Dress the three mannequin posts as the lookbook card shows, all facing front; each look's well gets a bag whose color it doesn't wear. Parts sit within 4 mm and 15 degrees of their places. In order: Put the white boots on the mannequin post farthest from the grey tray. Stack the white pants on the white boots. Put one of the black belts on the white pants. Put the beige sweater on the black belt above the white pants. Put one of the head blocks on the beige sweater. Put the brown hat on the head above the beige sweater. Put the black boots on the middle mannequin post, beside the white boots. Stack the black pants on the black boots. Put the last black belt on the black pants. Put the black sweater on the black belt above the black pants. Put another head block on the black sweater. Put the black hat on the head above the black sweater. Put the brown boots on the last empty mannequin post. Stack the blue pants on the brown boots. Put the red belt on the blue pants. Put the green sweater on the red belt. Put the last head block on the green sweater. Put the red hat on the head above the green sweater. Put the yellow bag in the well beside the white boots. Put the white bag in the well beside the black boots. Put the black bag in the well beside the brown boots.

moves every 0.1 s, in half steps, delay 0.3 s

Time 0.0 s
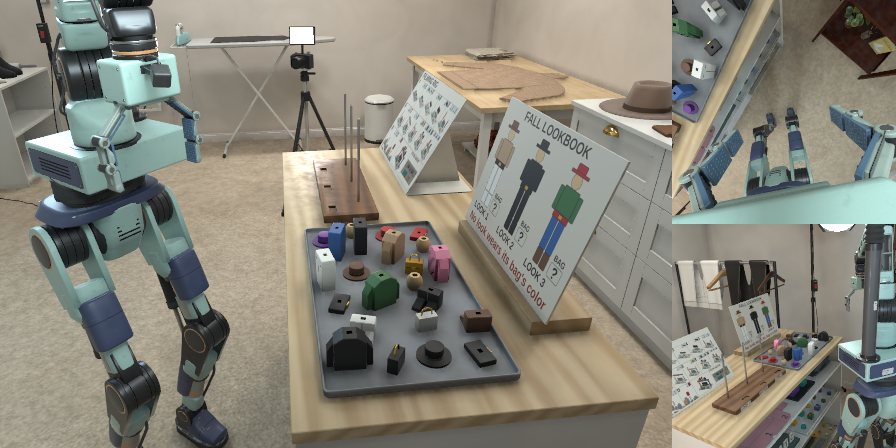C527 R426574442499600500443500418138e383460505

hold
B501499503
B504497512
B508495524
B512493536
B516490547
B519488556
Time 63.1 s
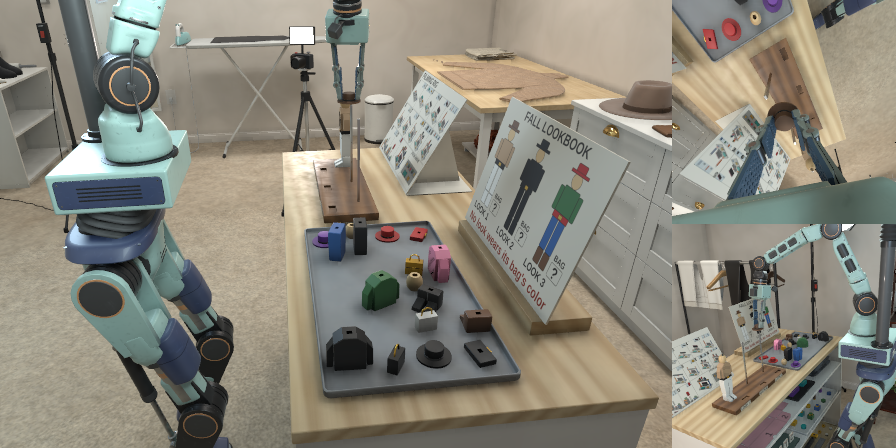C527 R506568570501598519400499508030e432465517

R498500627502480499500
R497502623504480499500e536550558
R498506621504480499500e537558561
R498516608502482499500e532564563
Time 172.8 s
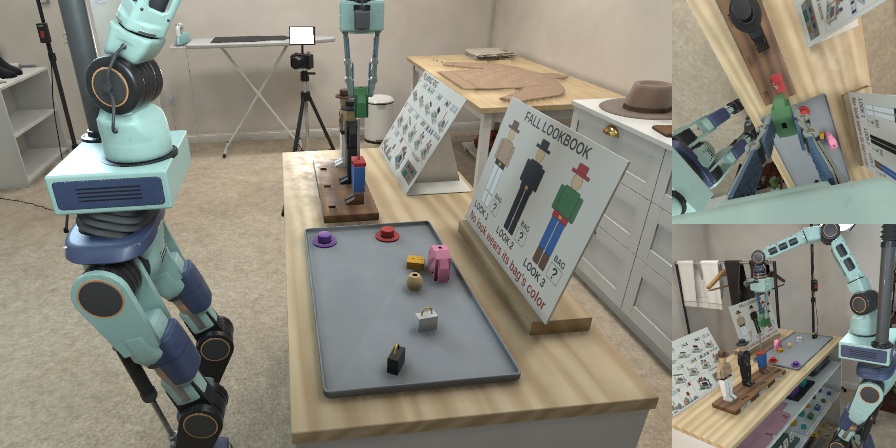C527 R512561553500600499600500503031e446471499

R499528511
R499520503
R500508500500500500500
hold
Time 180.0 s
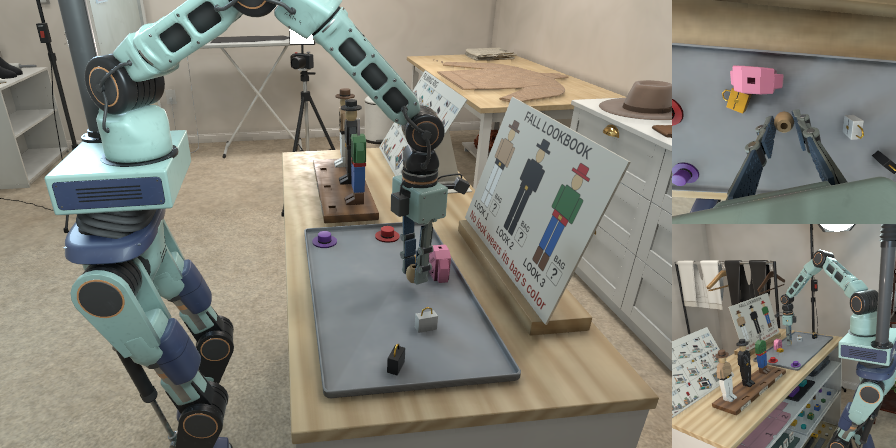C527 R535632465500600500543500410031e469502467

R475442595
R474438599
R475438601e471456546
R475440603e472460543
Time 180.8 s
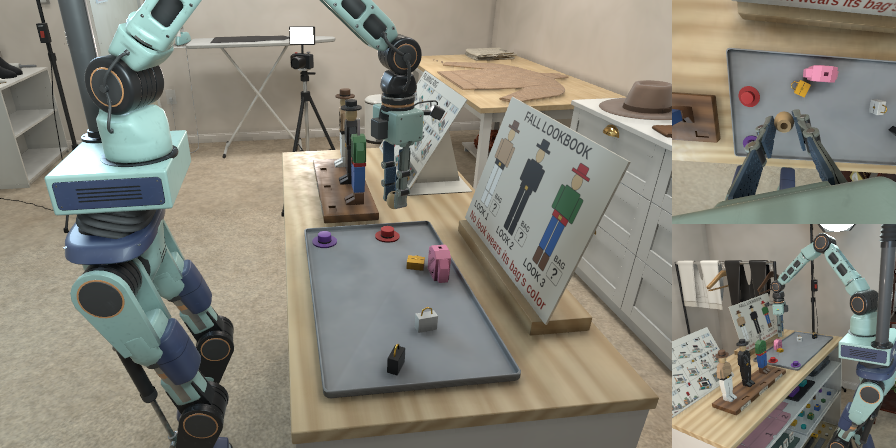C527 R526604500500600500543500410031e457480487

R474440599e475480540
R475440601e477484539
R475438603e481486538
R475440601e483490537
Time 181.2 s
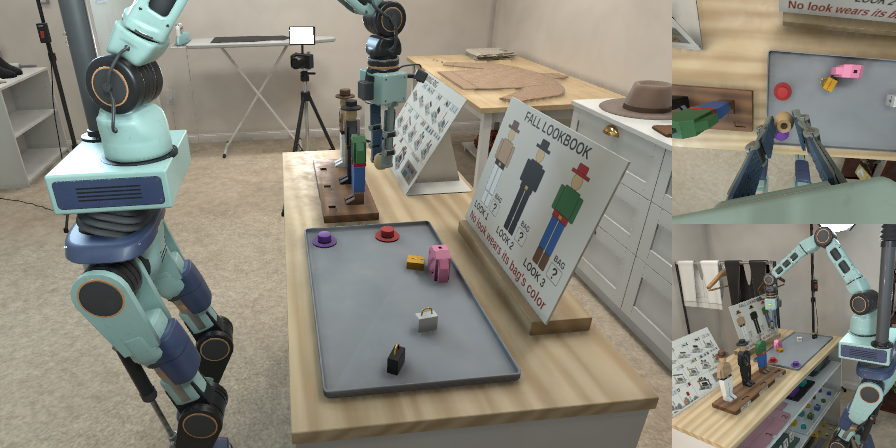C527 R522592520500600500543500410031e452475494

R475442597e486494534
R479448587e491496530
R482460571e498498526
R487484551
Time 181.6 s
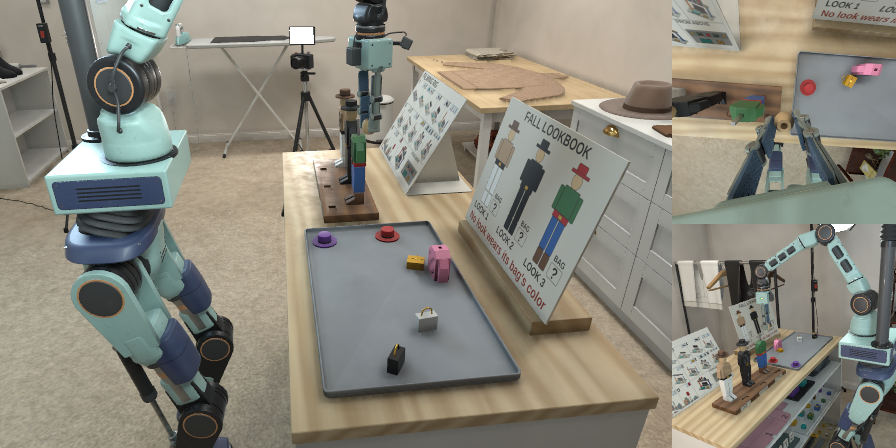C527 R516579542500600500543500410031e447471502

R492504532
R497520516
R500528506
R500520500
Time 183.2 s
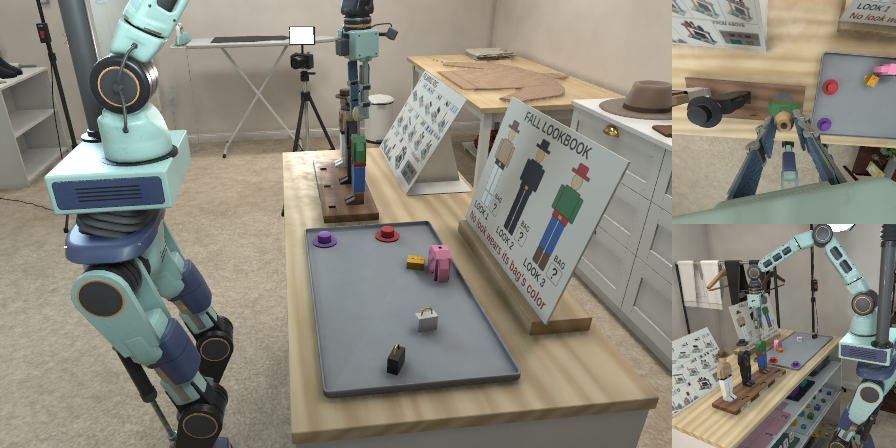C527 R512579560502600499543499410031e448473510

R499520503500500500513
R498510501
hold
hold
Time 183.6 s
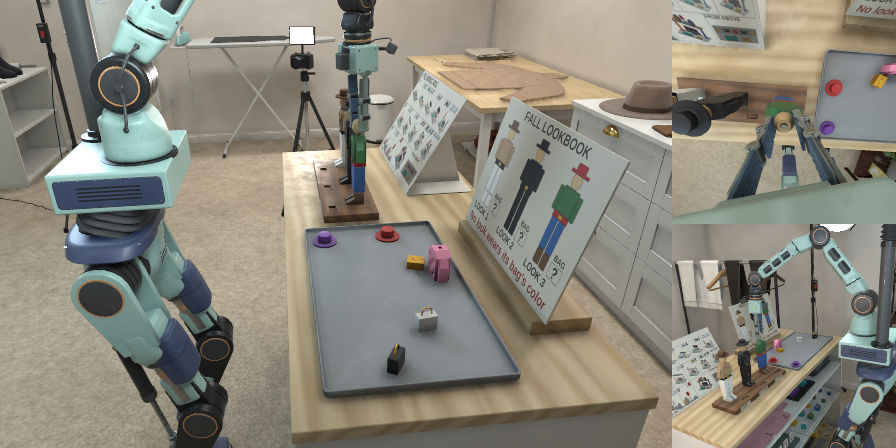C527 R512587560502600499543499410031e451475511

hold
hold
R500482500
R501464497
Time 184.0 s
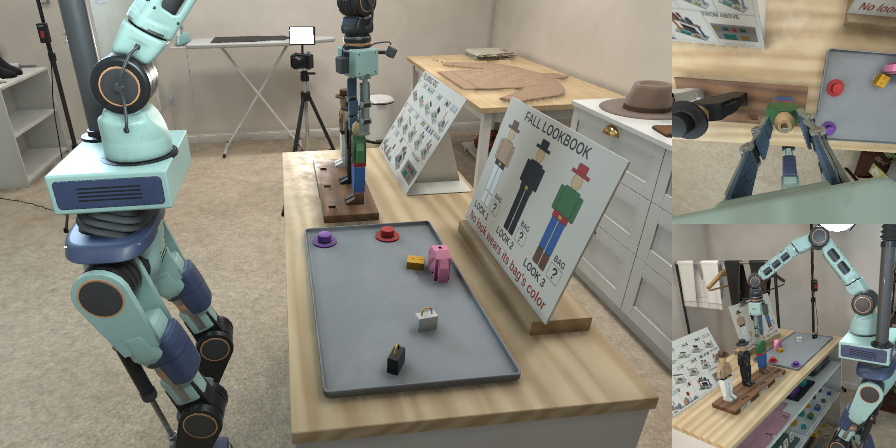C527 R512588560502600499543499410044e451475511

R506450485500502500503
R511446471500504500500
R521454451500510500500
R525476435501512502500
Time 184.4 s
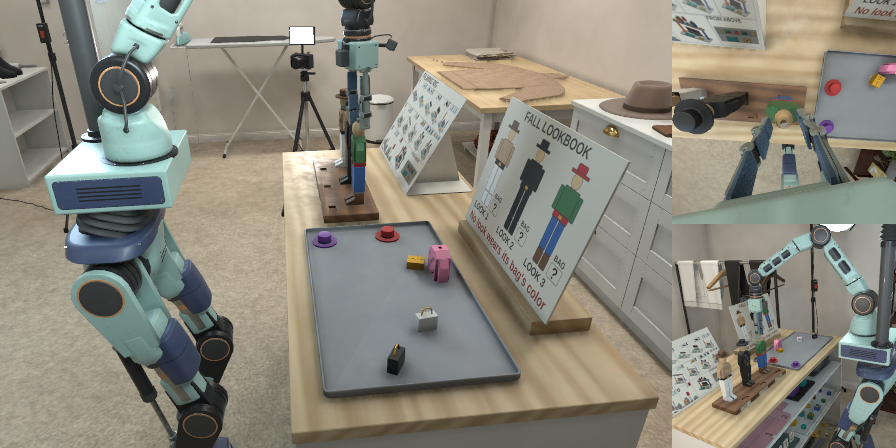C527 R512582559502600499542499409046e449473510

R525514435501512502500
R523548442501510502500
R521580444498510501500
R521600442498512501500
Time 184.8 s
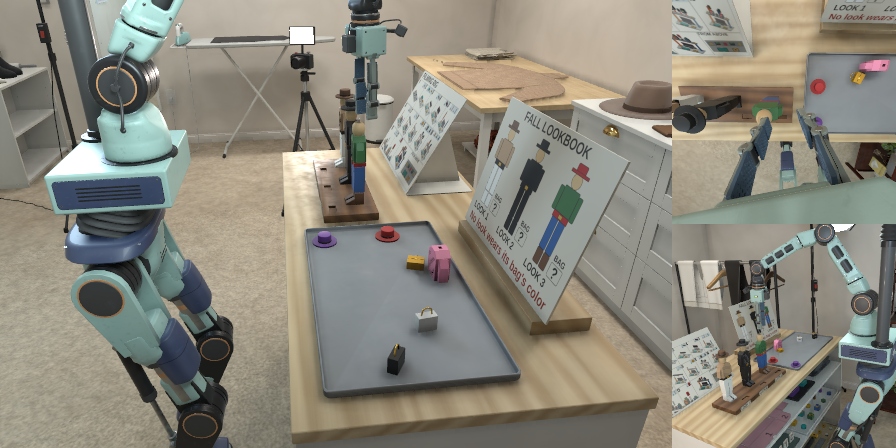C527 R516576548501600500536499407047e446471506

R520610441500512500500e550538479
R523608442500510500500
R521612442500510500500
R520610447500510500500
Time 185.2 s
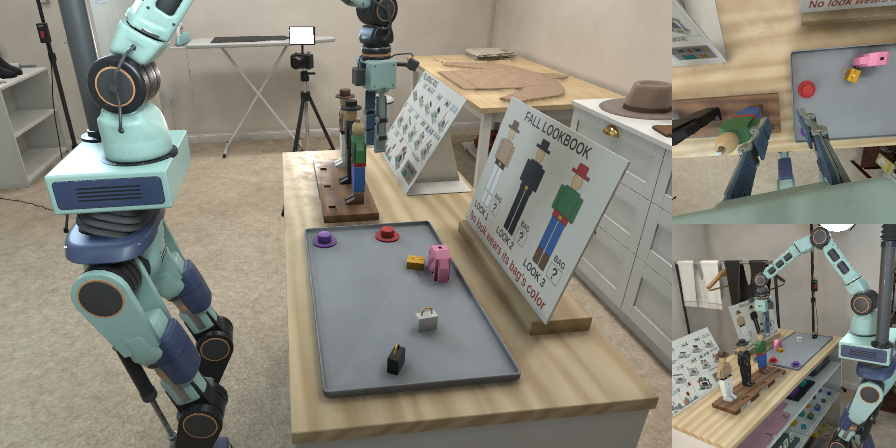C527 R521597534500600499527499404047e456478502

R516604453500510500500
R515586463
R509564476499504498500
R504542488499504498500
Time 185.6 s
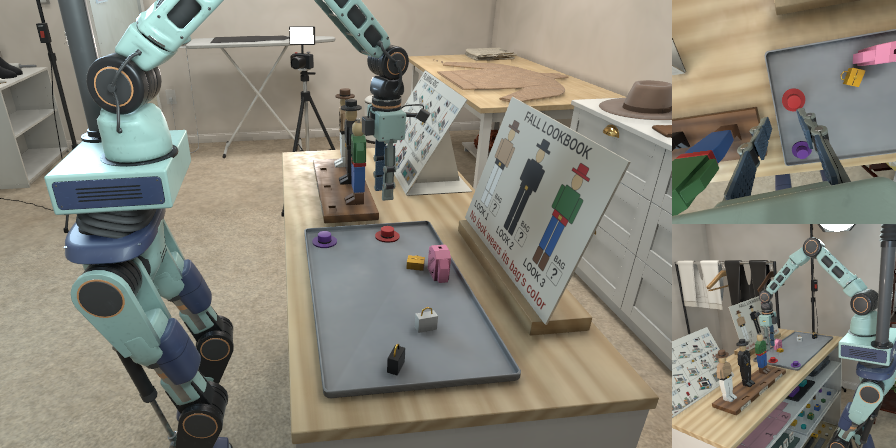C527 R525621523499600500520500402047e468490498

R501522496
hold
hold
hold
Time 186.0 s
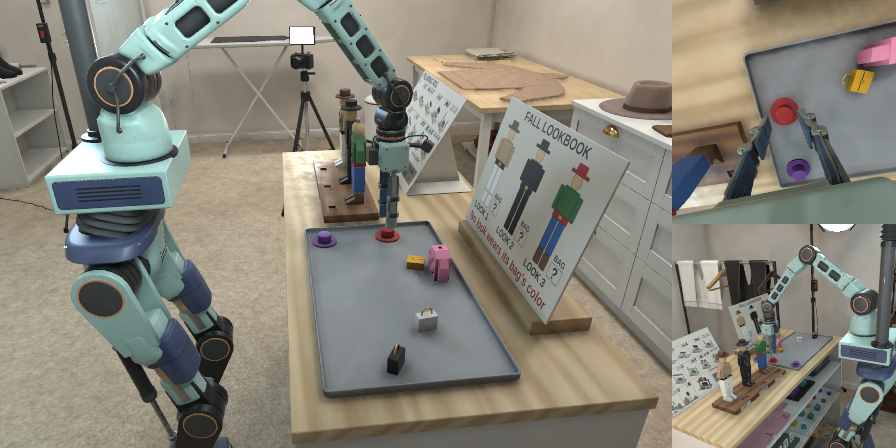C527 R527631519499600500518500402047e472495498

R502514499
R502528499
R502534499
R500528500500500500477
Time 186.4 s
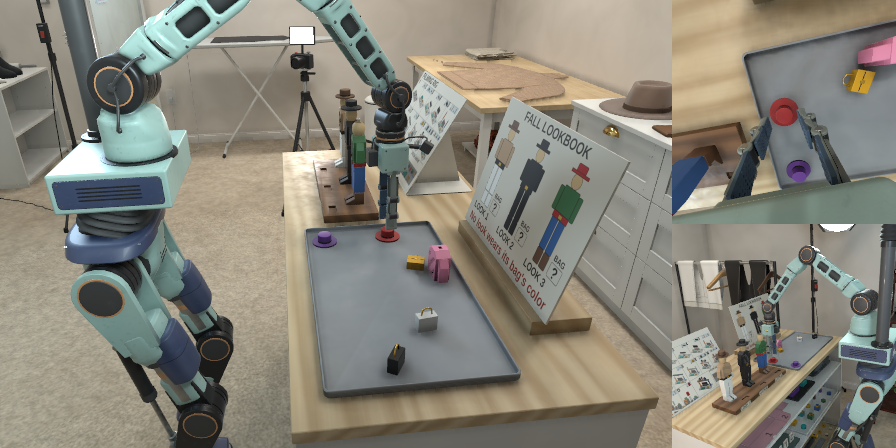C527 R527632519500600500518500402047e473496498

R498516501
hold
hold
hold
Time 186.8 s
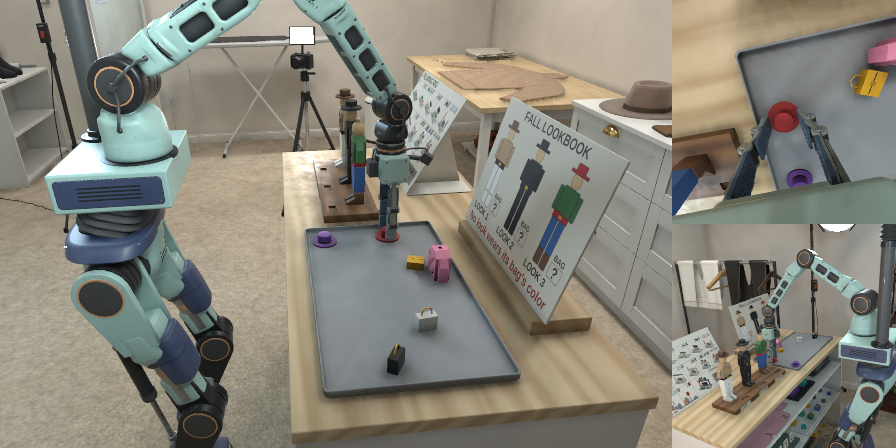C527 R527638519499600500518500402044e475500499

hold
R500496500500500500494
R500486500
R499470503
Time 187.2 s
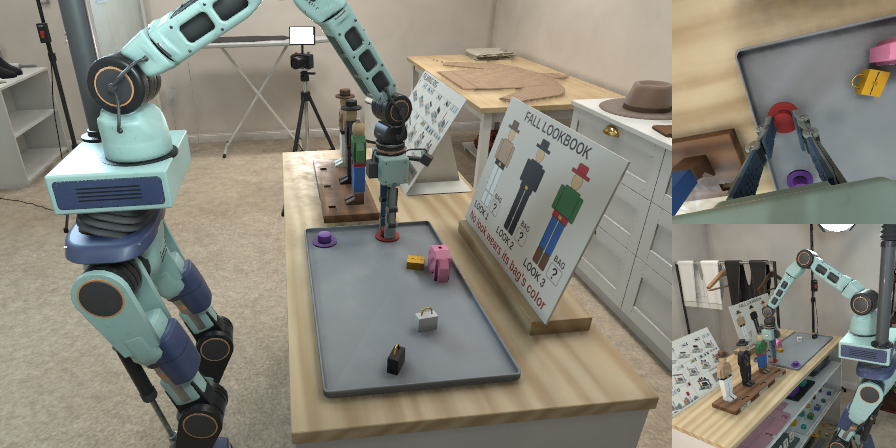C527 R527638519499600500518500402030e475500499

R497446509
R493424517
R491408528
R486398540
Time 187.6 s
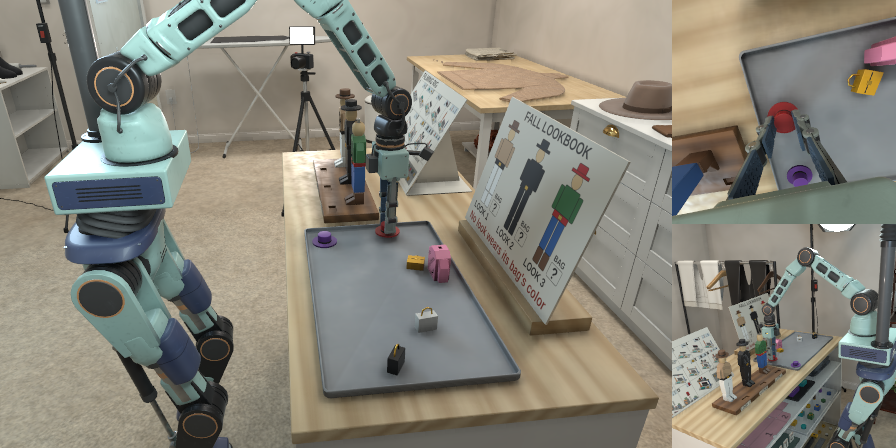C527 R527633520500600500518500402030e474498499

R482394548e450446508
R479396551
R480396553
R479396556
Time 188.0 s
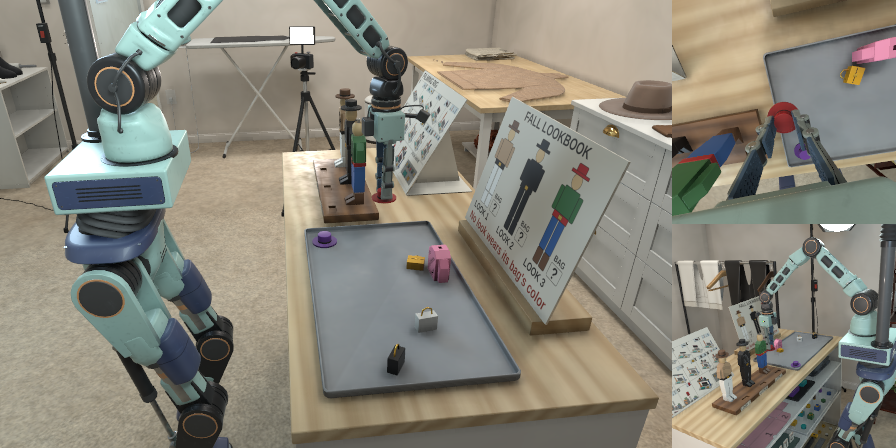C527 R524610528500600499518499402030e462483501

R480400553
R480400553
R480410553
R480426553
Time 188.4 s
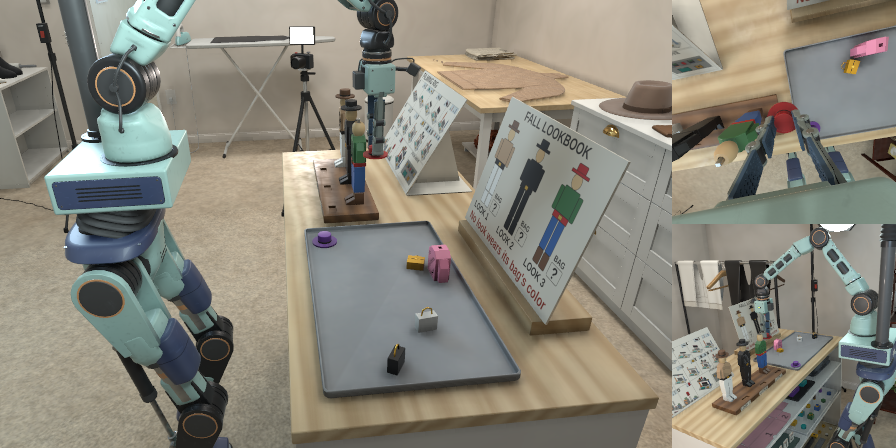C527 R519587539500600499518499402030e451474504

R478446560
R477470563
R481496551
R488516534
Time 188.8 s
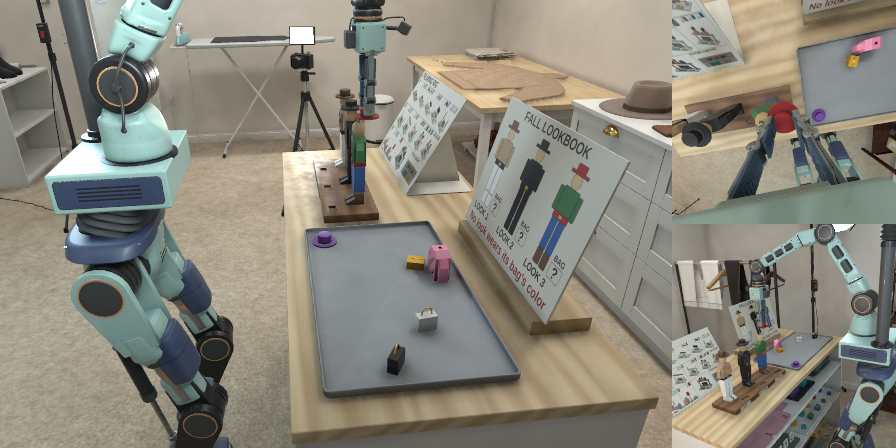C527 R515572550500600499518499402030e446471507

R495528516
R498530507
R498520501
R500506500502500499500
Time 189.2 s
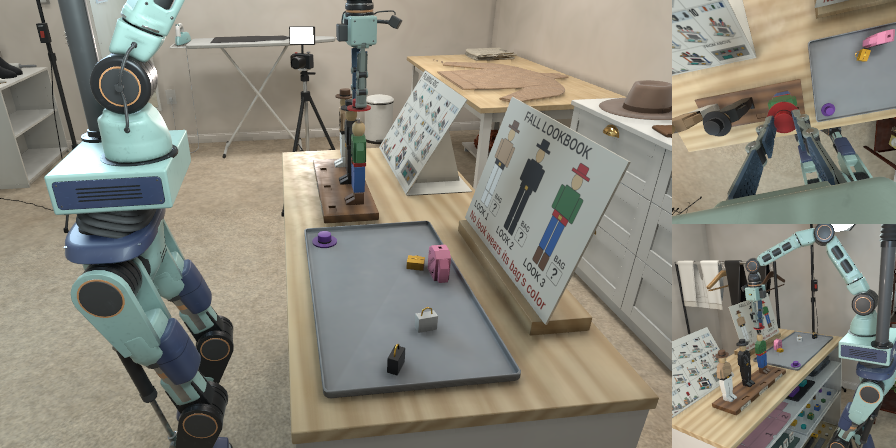C527 R512572559500600499518499402030e445471511

hold
hold
R500506500
R500512500498500501500
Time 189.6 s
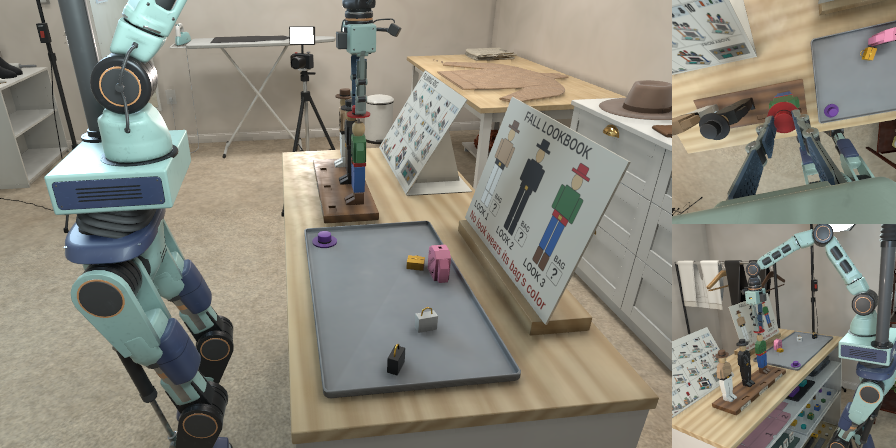C527 R512575560500600500518500402030e446472512

R502514499
R502514499
R500512500
R500510500
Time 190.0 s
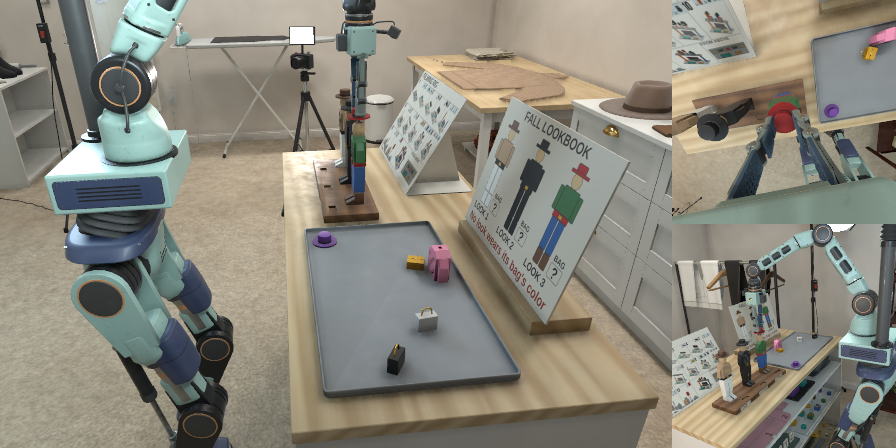C527 R512577560499600499518499402030e447472512

R500508500
R500508500500500500514
hold
hold
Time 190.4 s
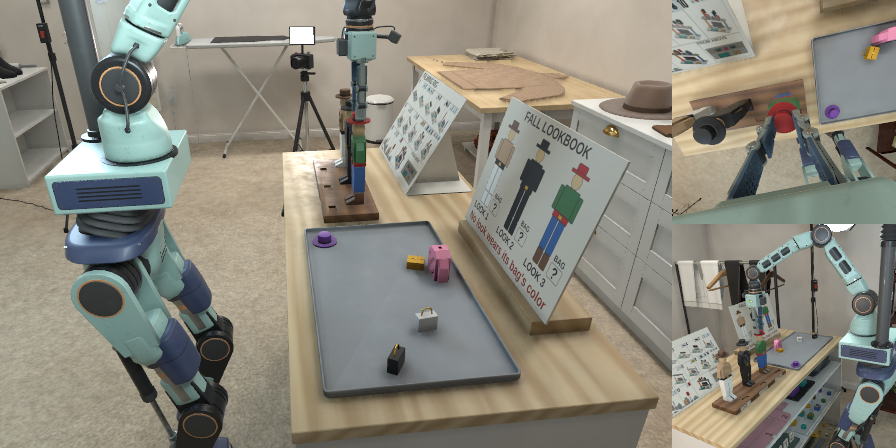C527 R512579560499600499518499402030e448473512

hold
hold
hold
R500484500
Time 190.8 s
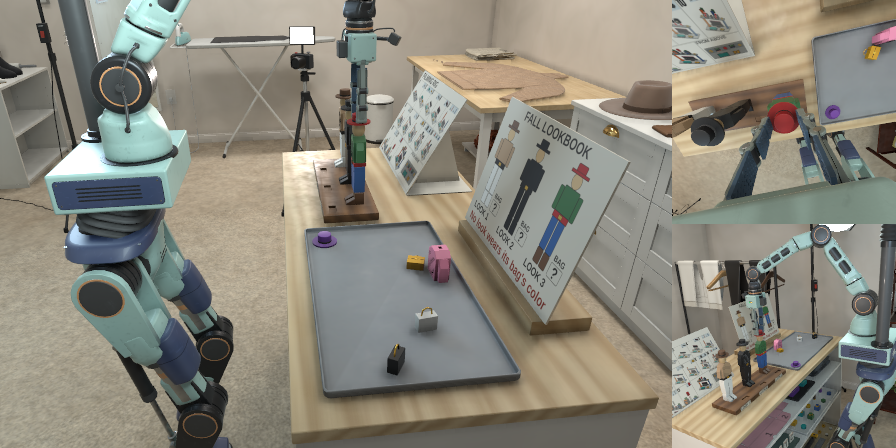C527 R512580560499600499518499402044e448473512

R501466497500498500470
R501450491500496500500
R504446482500494500500
R513462462497484499500
R520488439496474499500e497496472
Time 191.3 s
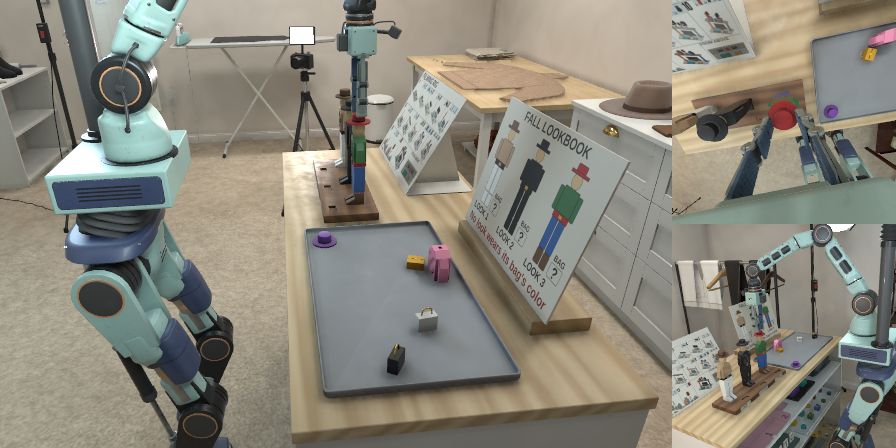C527 R512575559499600499519499402036e447472512

R523516418494468500500e505500465
R527538404493464498500
R528556402494462496500
R530566401494460496500
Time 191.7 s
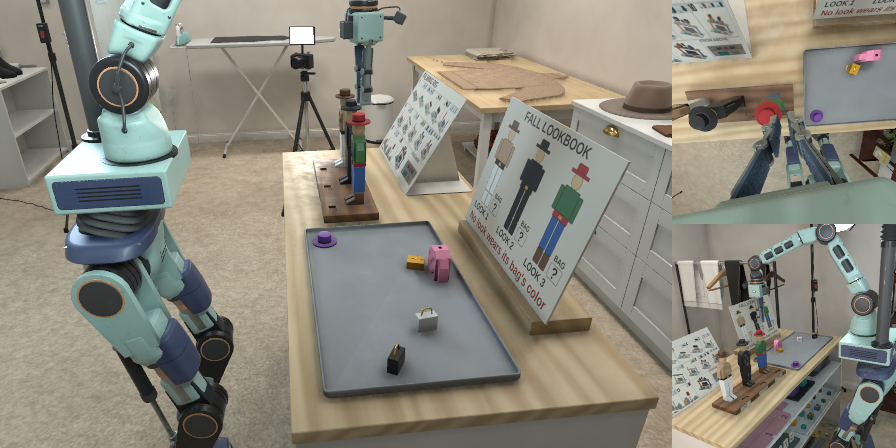C527 R516570547501600496536496407014e445470506

R530570401492460496500
R530574399492460494500
R528576400494460494500
R528570402496460493500
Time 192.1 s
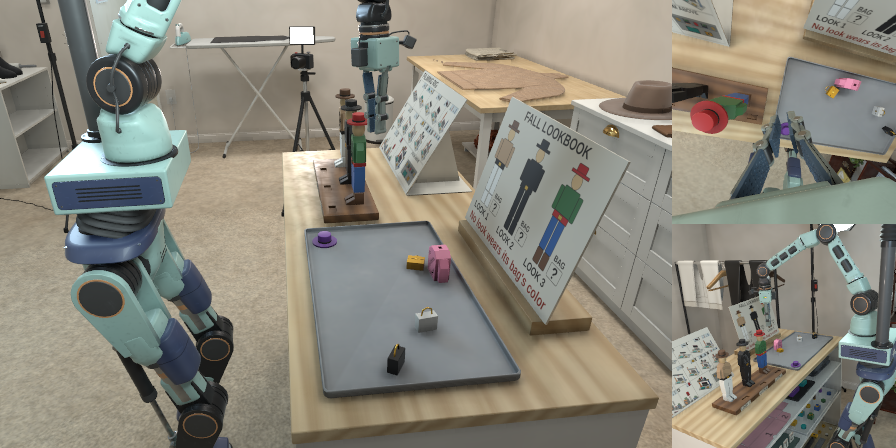C527 R522583525504600493561492421014e448472498

R528570402496460493500
R530574399496460493500
R528572402496462493500
R527570404497462492500
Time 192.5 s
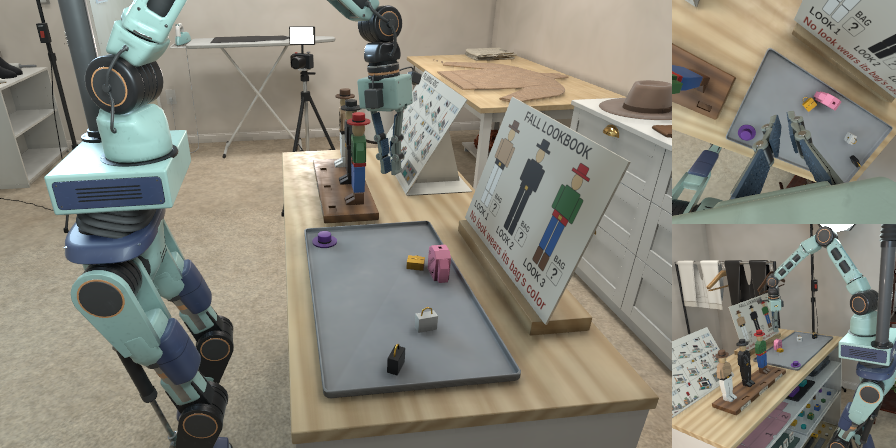C527 R527598506510599492580487441014e452475491

R525564416497466492500e523542435
R521564430498472494500
R514568460499484496500
R505572484499494496500
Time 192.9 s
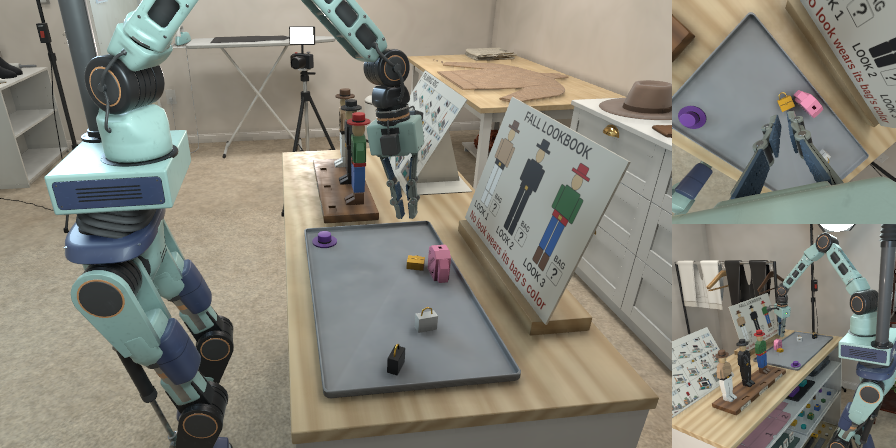C527 R533613485517598494592482466014e458483479

R502560499
R500542500
R500520500
hold
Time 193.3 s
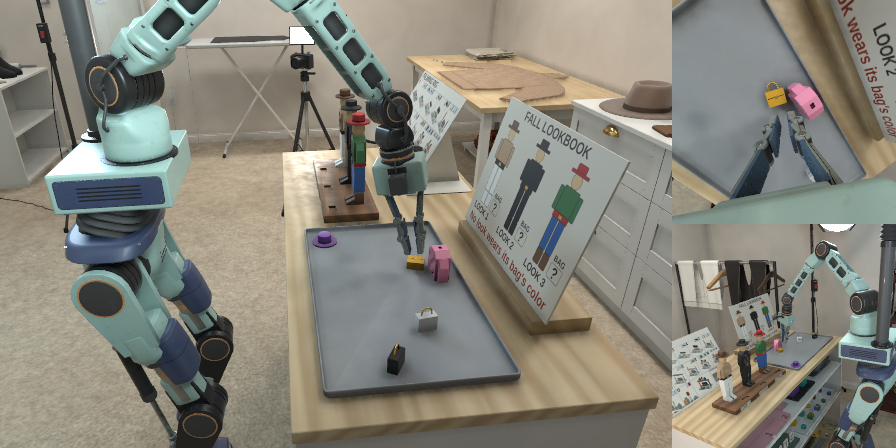C527 R535630478520598496595480477014e465494471

hold
R500500500
R500502500
R500506500
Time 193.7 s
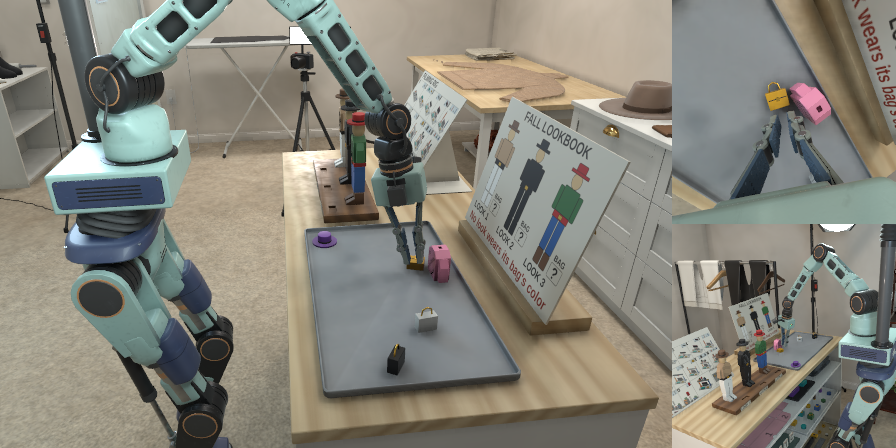C527 R535632478520598495595479476014e467495472

R500512500
R500518500
R500522500
R500522500
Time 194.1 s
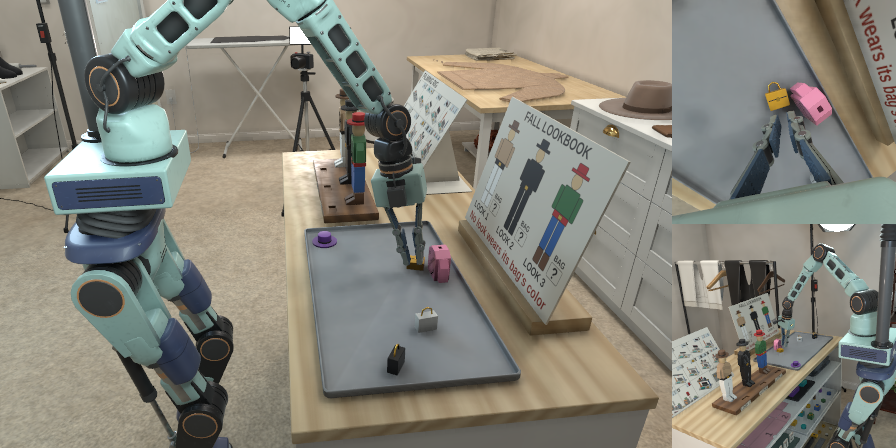C527 R535633478520598495595479476014e467496472

R500516500
R502508506
R502502512
R502500518
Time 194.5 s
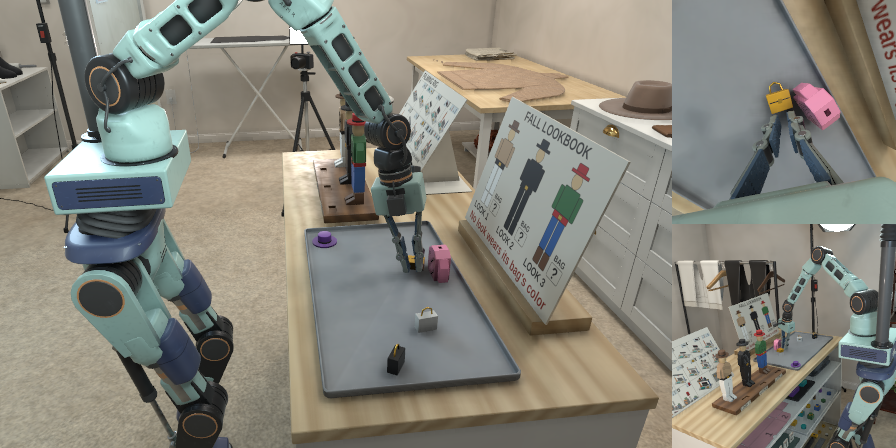C527 R535638478520598495595480476014e469499472

R503498522
R504500524
R506500523
R504500520
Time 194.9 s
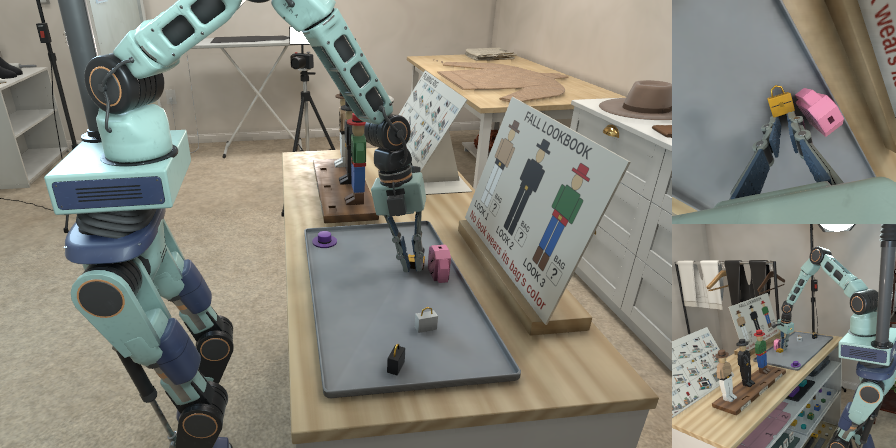C527 R536638481520598495595479476014e470499474

R503500514
R501500508
hold
R499494498
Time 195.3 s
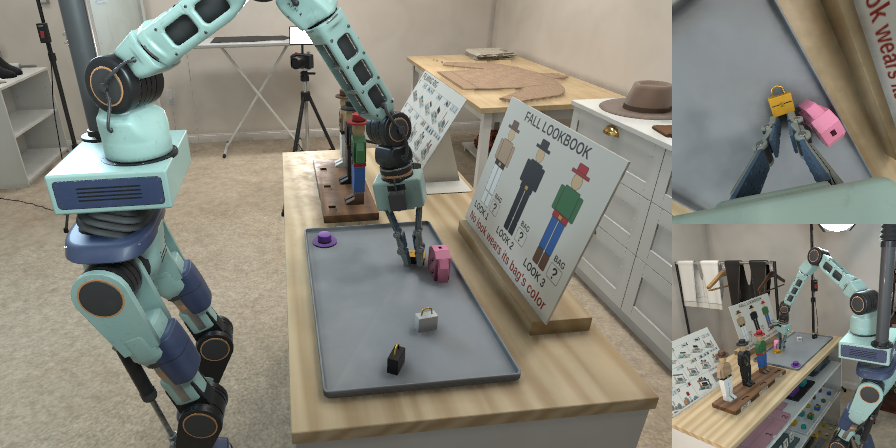C527 R537638485520598495595479476014e471499478

R498488494
R499480496
R499474498
R500464500
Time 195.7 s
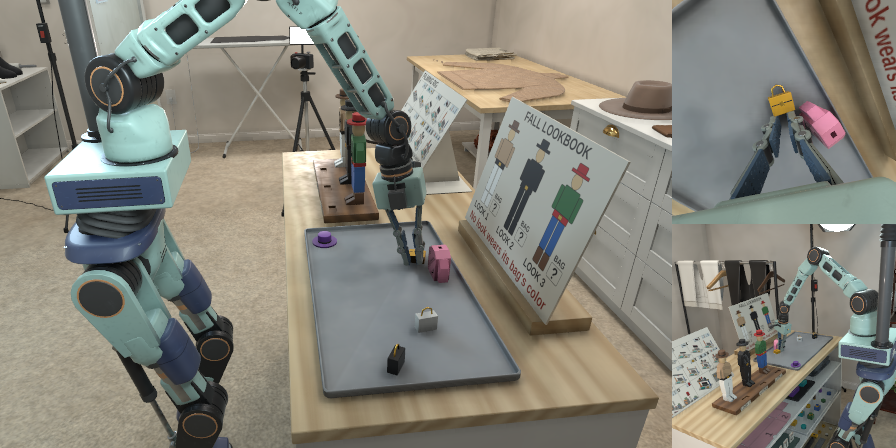C527 R537638486520598495595479476014e471499478

R500454500499498503536
R500446500
R501448504495500504500
R502462506489502506500
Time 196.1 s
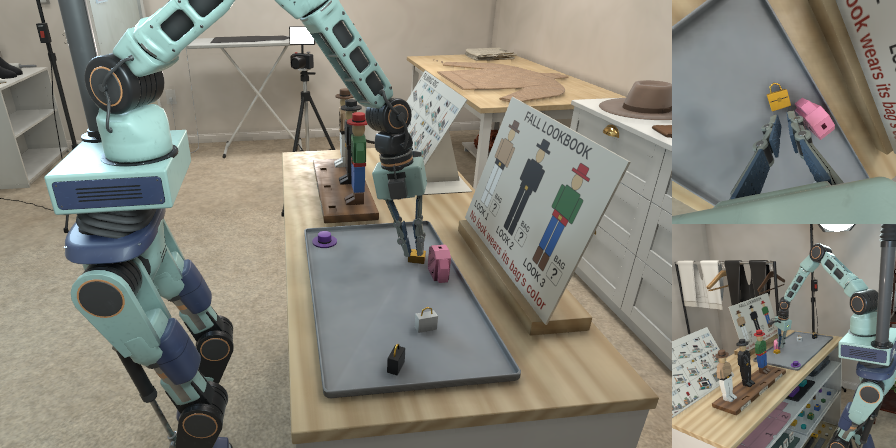C527 R537629485520598495595480477014e467494477

R506484511484502508500
R506498513480502511500
R504506513477504512500
R506510517468504517500
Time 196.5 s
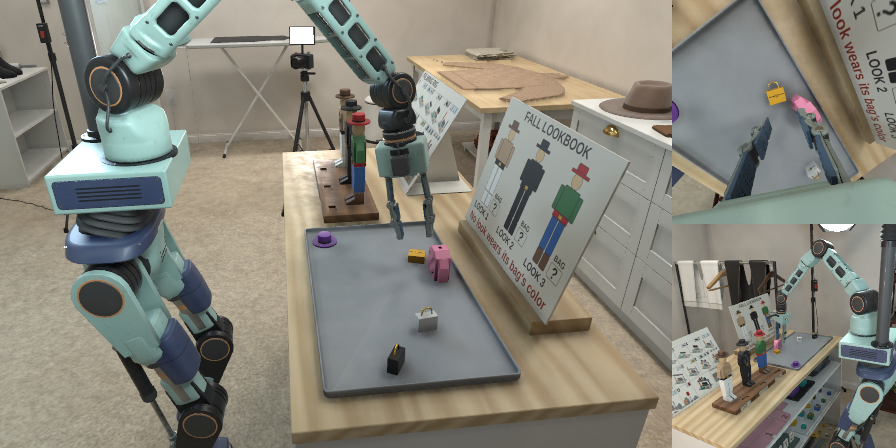C527 R537621486517598490596481477050e465490479

R510514522458504520500
R512518530451506525500
R510520530449506525500
R509522527453504522500
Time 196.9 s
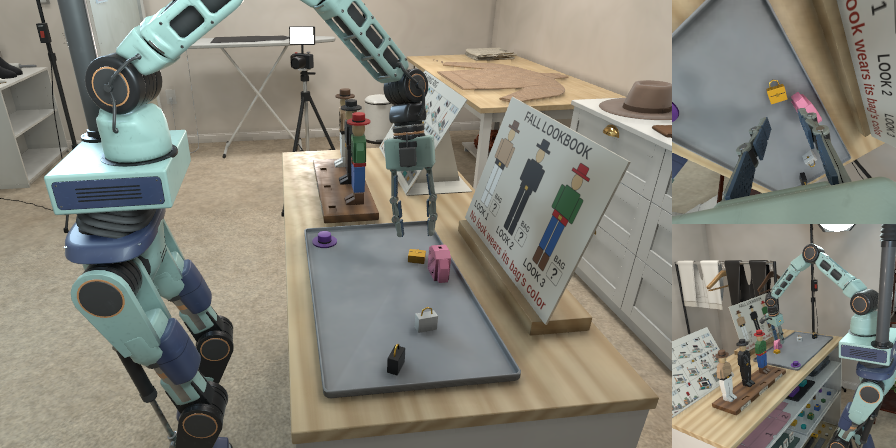C527 R539623490503594465597489479050e474498497

R507526521461504517500
R504528513472504511500
R501528510484502508500
R501516504492500503500
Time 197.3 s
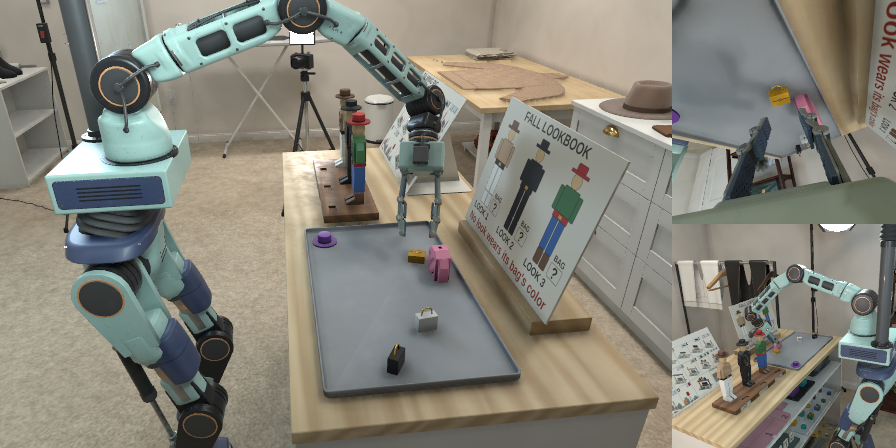C527 R541627495488578439597497477050e482516513

R500506500
hold
hold
R503516501
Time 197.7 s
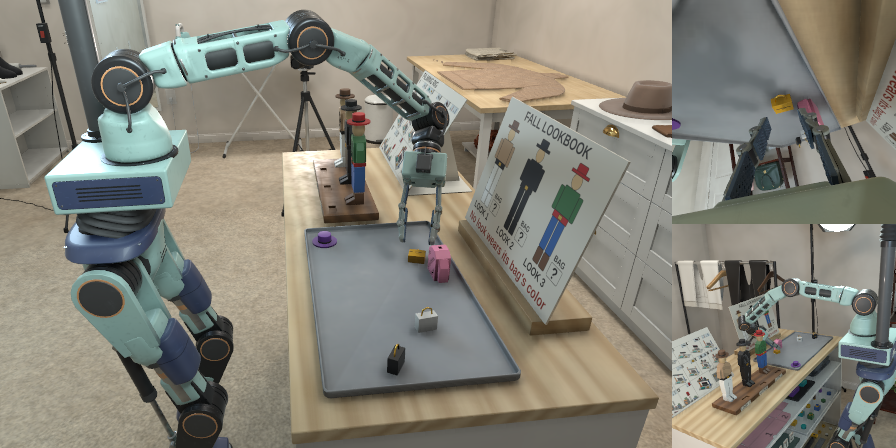C527 R541631497483570431597499476050e485532521

R504530501
R504534501
R503530501500500500477
R501518502
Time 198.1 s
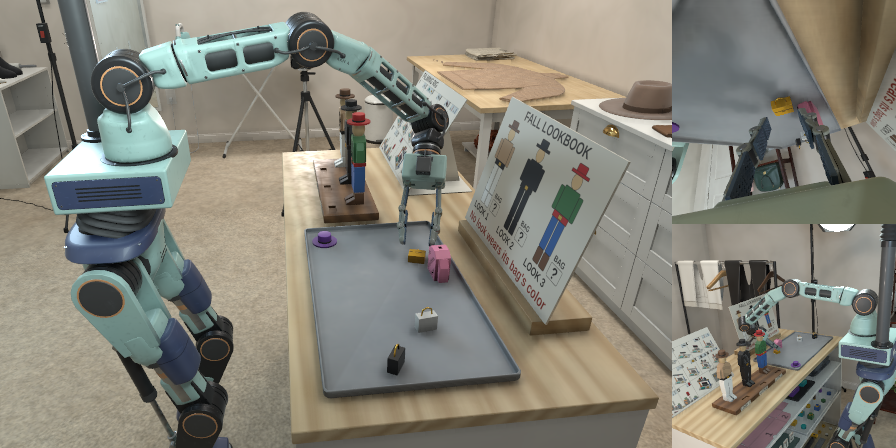C527 R541634497483570431597499476050e485535521

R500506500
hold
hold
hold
